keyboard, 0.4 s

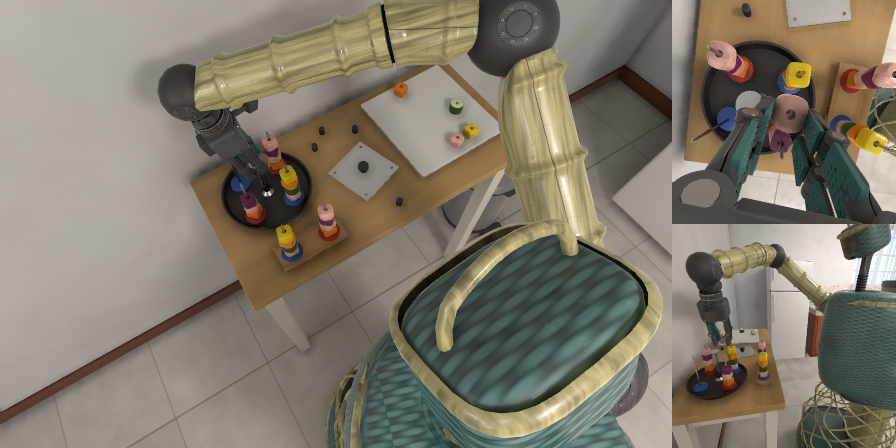R -217 708 497, 21 97 9, 42 0 -91, 30. Base. Camera 905, -5 90 44, 100 6 0

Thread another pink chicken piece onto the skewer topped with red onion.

> a42 f1 s30 x2
